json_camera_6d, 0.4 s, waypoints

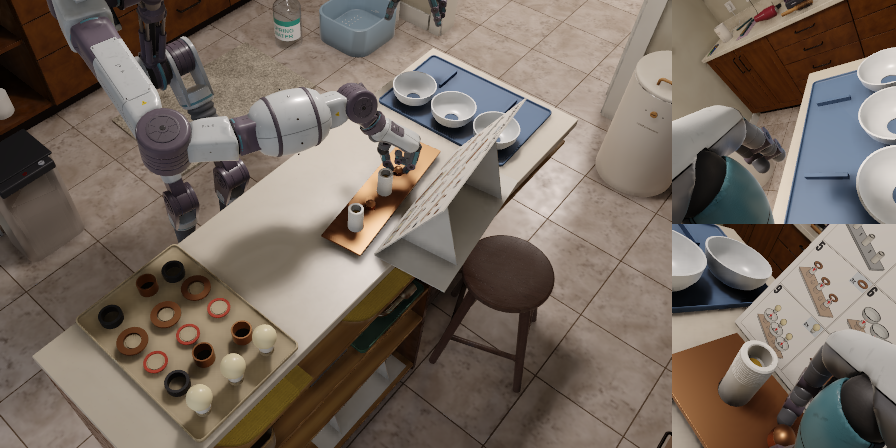R 163 -148 1692, 0 62 78, 99 12 -9, 9, tips 22 37 153, 23 78 155, 9 55 83. L 224 -596 1865, 0 64 77, -99 -10 9, 119, tips 22 14 152, 34 -130 153, 9 -130 155. Camera 1267, 0 -63 -78
{"right": {"position": [0.163, -0.148, 1.692], "rotation": [0.145, -0.774, 0.616, 0.989, 0.116, -0.087], "gripper": 0.009, "thumb": [0.022, 0.037, 0.153], "index": [0.023, 0.078, 0.155], "middle": [0.009, 0.055, 0.083]}, "left": {"position": [0.224, -0.596, 1.865], "rotation": [-0.135, 0.765, -0.629, -0.991, -0.104, 0.087], "gripper": 0.119, "thumb": [0.022, 0.014, 0.152], "index": [0.034, -0.130, 0.153], "middle": [0.009, -0.130, 0.155]}}

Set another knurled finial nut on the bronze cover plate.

{"right": {"position": [0.163, -0.147, 1.693], "rotation": [0.227, -0.762, 0.606, 0.974, 0.179, -0.139], "gripper": 0.000, "thumb": [0.021, 0.041, 0.152], "index": [0.024, 0.075, 0.154], "middle": [0.009, 0.055, 0.084]}, "left": {"position": [0.224, -0.596, 1.866], "rotation": [-0.135, 0.765, -0.629, -0.991, -0.104, 0.087], "gripper": 0.119, "thumb": [0.022, 0.014, 0.152], "index": [0.033, -0.130, 0.153], "middle": [0.009, -0.130, 0.155]}}
